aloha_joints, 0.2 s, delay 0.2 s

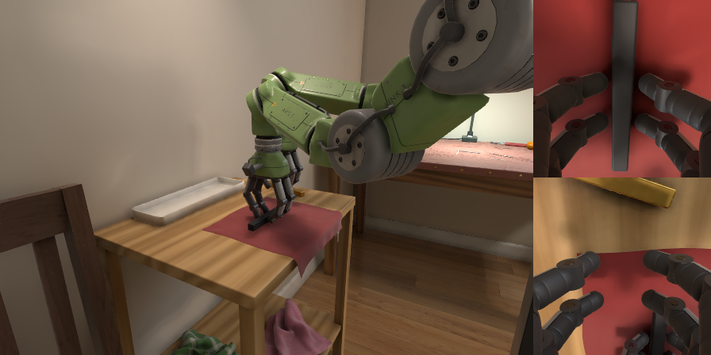R joints -9 -21 76 44 137 124 -35, 484 -136 50, 0 0 -100, -100 -1 0, 32, tips 18 -24 147, 18 24 146, -18 24 146, -18 -24 146. L joints -30 -5 40 70 49 -133 -102, 440 -11 17, 0 0 -100, 100 -1 0, 23, tips 18 20 146, 18 -19 146, -18 -19 147, -18 19 146. Torso joints 703. Base. Camera 78 572 298, 51 -81 -27, -85 -53 -1
[-0.529, -0.091, 0.702, 1.223, 0.852, -2.320, -1.773, 0.18, 0.018, 0.020, 0.146, 0.018, -0.019, 0.146, -0.018, -0.019, 0.147, -0.018, 0.019, 0.146, -0.152, -0.364, 1.330, 0.776, 2.391, 2.160, -0.609, 0.25, 0.018, -0.024, 0.147, 0.018, 0.024, 0.146, -0.018, 0.024, 0.146, -0.018, -0.024, 0.146, 0.703, 0.000, 0.000, 0.000]

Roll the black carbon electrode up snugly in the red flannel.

[-0.524, -0.101, 0.733, 1.221, 0.876, -2.355, -1.745, 0.25, 0.018, 0.024, 0.146, 0.018, -0.024, 0.146, -0.018, -0.023, 0.147, -0.018, 0.023, 0.146, -0.156, -0.354, 1.323, 0.772, 2.392, 2.157, -0.603, 0.25, 0.018, -0.023, 0.146, 0.018, 0.024, 0.147, -0.018, 0.024, 0.147, -0.018, -0.024, 0.146, 0.703, 0.000, 0.000, 0.000]
